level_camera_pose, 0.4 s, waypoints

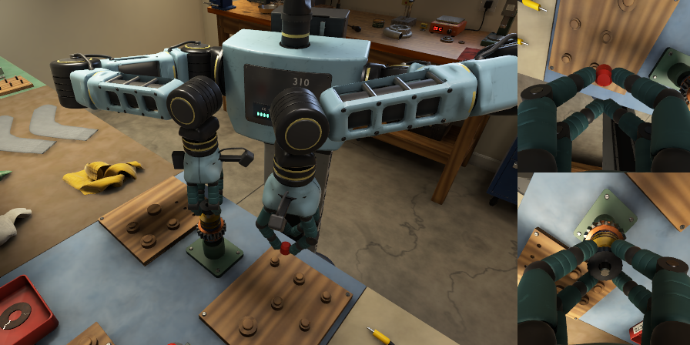R -101 453 482, 0 100 0, -2 0 -100, 12, tips 19 -14 131, 19 15 130, -19 16 131, -19 -14 130. L 49 426 371, 0 100 0, -94 0 34, 12, tips 19 14 130, 19 -14 131, -19 -5 130, -19 5 130. Base. Camera 1467, 0 61 79, 100 0 0
R475613370500600500498500400012t500500500i500500500m500500500r500500500 L512606343500600500406500534012t500500500i500500500m500500500r500500500 B500500500

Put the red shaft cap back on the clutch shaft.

R475613370500600500410500455000t500511496i500483492m500479491r500517493 L512606343500600500406500534000t500488495i500520491m500516490r500484490
